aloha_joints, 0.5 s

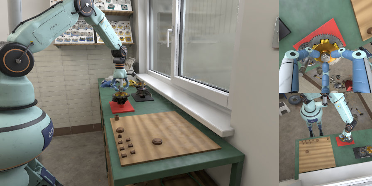R joints -39 42 86 -6 46 -164, 427 360 120, 0 0 -100, -89 -46 0, 31, tips 0 -24 132, 20 12 132, -20 12 133. Torso joints 280. Base. Camera 257 -753 403, 25 93 -26, 97 -26 -2
[-0.676, 0.738, 1.508, -0.111, 0.796, -2.868, 0.22, 0.000, -0.024, 0.132, 0.020, 0.012, 0.132, -0.020, 0.012, 0.133, 0.280, 0.000, 0.000, 0.000]

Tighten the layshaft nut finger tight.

[-0.676, 0.741, 1.507, -0.111, 0.796, -2.968, 0.15, 0.000, -0.019, 0.132, 0.016, 0.009, 0.132, -0.016, 0.009, 0.133, 0.280, 0.000, 0.000, 0.000]
